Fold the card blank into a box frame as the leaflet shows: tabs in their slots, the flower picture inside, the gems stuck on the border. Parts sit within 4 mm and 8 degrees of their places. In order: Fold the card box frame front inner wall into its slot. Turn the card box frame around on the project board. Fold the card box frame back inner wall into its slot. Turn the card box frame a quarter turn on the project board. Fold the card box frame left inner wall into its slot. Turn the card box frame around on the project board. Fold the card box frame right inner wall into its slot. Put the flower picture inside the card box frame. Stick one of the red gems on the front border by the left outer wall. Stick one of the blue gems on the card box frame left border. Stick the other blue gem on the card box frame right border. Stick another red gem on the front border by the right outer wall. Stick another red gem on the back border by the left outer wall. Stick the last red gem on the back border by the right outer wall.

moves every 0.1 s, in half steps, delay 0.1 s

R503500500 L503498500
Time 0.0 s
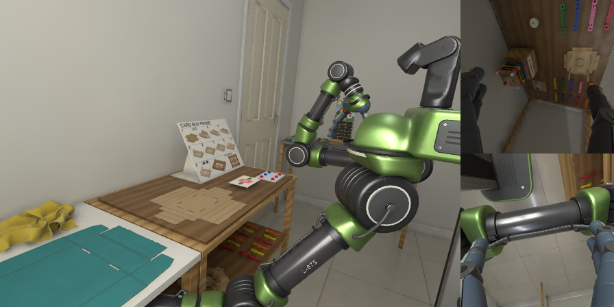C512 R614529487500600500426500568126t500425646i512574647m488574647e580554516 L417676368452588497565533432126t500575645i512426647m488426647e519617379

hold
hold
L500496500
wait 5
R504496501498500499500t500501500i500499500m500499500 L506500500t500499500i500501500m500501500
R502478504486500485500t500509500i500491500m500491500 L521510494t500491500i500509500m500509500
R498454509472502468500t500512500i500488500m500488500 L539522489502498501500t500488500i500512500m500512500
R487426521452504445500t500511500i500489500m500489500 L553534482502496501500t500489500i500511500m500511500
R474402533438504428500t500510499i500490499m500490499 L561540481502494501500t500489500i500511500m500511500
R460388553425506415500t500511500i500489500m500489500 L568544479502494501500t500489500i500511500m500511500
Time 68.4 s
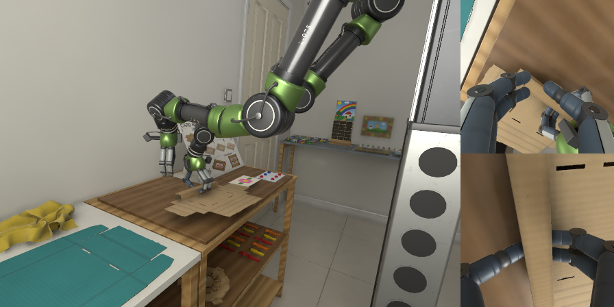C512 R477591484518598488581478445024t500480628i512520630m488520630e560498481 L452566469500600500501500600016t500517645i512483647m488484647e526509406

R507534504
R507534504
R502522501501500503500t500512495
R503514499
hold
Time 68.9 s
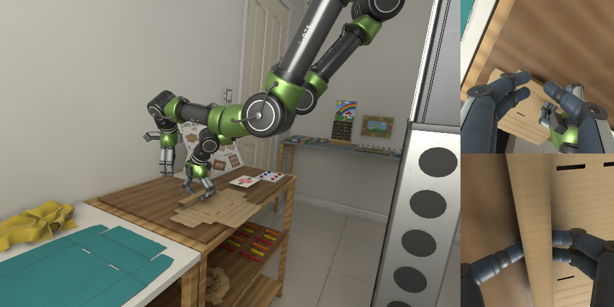C512 R478598484514599492585484450024t500480628i512520630m488520630e562499480 L452566469500600500501500600016t500517645i512483647m488484647e526509406

hold
hold
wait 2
R502498501
Rt500506498i500495498m500494498
Rt500500499i500499500m500499500
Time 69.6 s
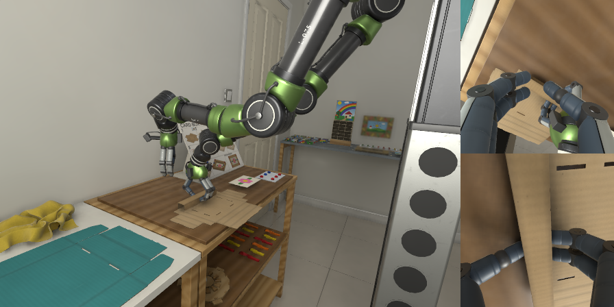C512 R478598484514599492585484450024t500480628i512520630m488520630e561499480 L452566469500600500501500600016t500517645i512483647m488484647e526509406

Rt500499500i500501500m500501500
Rt500498500i500503500m500503500
R503496499t500497500i500504500m500504500
Rt500494500i500506500m500506500
Rt500494500
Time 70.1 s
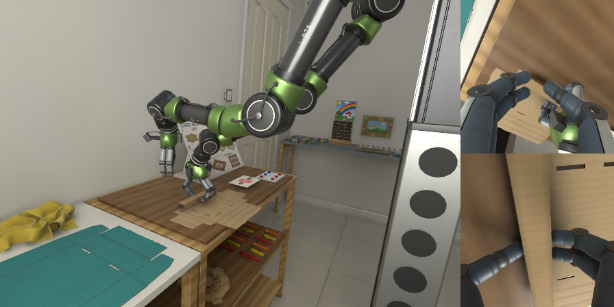C512 R478598484514599492585484450029t500477629i512523630m488523630e561499480 L452566469500600500501500600016t500517645i512483647m488484647e526509406

Ri500503500m500503500
hold
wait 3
R502496501
R502492501
R503480499
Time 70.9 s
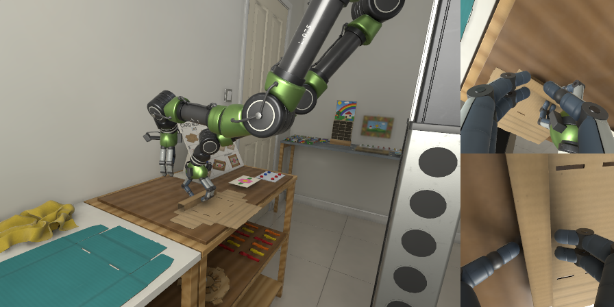C512 R478598484514599492585484450040t500471629i512528631m488527631e561499480 L452566469500600500501500600016t500517645i512483647m488484647e526509406

R504468500
R508454495
R516444486502500501500
R538450462506500502500
R565468435511500505500
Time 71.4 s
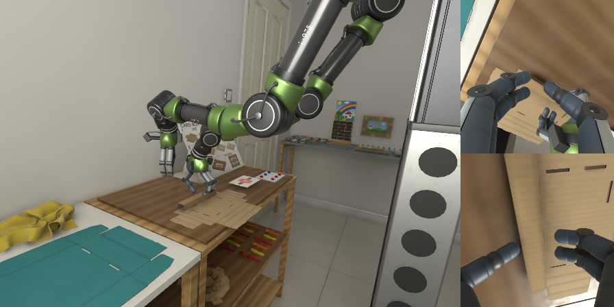C512 R479591483513599493585485450040t500471629i512528631m488527631e567502480 L452566469500600500501500600016t500517645i512483647m488484647e526509406

R594488415514502509500t500508500i500492500m500492500
R613496408516502512500t500511500i500489500m500489500
R625500411517500518500t500506500i500495500m500495500 L520510510
R635500417518500523500t500504499i500496499m500496499 L551534528
R642500429517500530500t500502500i500497500m500497500 L577558544
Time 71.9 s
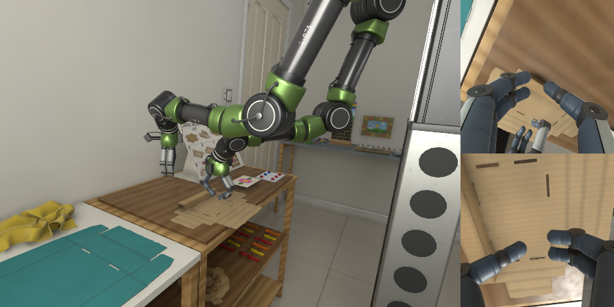C512 R498588466505600503586497449024t500479629i512520631m488520631e590512475 L453567469500600500501500600016t500517645i512483647m488484647e526509406

R645500442514498535500t500504499i500496499m500496499 L590572552
R630516459511496535500t500509495i500493497m500493497 L582580547
R601544474507496530500t500501500i500499500m500499500 L561584534
R563556486503496521500t500504499i500496499m500496499 L538572519
R533542492t500496503i500502502m500502502 L518546509
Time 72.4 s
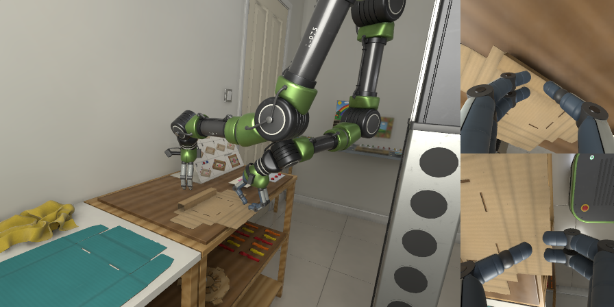C512 R523592456482598513584522451013t500485627i512515629m488515629e617516482 L469582478500600500501500600016t500517645i512483647m488484647e533511406

Rt500498502
hold
hold
R503500499
L503498499
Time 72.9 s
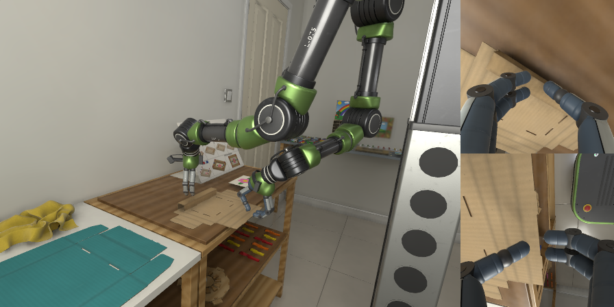C512 R526596456479597512584524451017t500483629i512516631m488516630e620515484 L470586479500600500501500600016t500517645i512483647m488484647e534511407

hold
R500508500503500507500 L500506500
R497522501510502518500 L500518500
R496530502517502530500 L502528501
R493532503521500534500 L502532501
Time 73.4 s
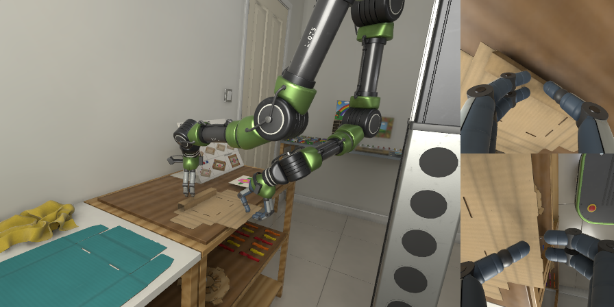C512 R525598456474595515582530452017t500483629i512516631m488516631e620515484 L470588479500600500501500600016t500517645i512483647m488484647e533511407

R491526504521500534500 L502524501
R487518506517498532500 L503520499
R483510508510500518500
R485502509498500499500 L503518499m500500502
R486496508487500480500
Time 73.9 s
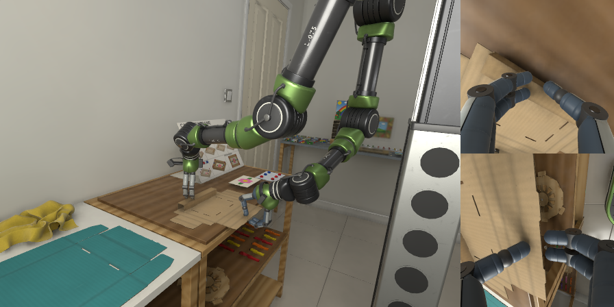C512 R523602457456586526574551457015t500484628i512516631m488516631e616515481 L470590479500600500501500600015t500517645i512485646m488484645e532510408

R489492507481500467500t500498502 Lm500500503
R491490506476500459500t500496504
R491488506474500455500t500494505 Li500498501
R491488504474500455500t500493505 Lm500499503
R491486504472498454500t500492505i500498499m500498499 Li500497502m500499504
